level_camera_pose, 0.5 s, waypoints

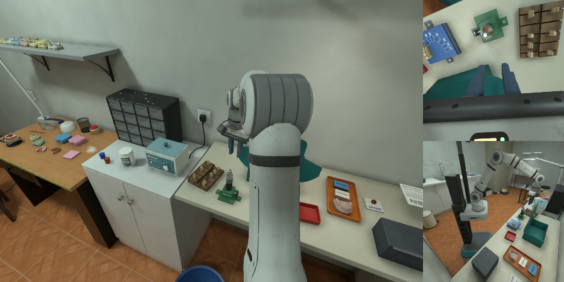R 94 489 636, 1 100 -2, -79 2 61, 25. Base. Camera 692, 0 56 83, 100 0 0
R524622409501600498421502561025 B500500500

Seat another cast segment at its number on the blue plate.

R504643426501600499421501561025 B501500500
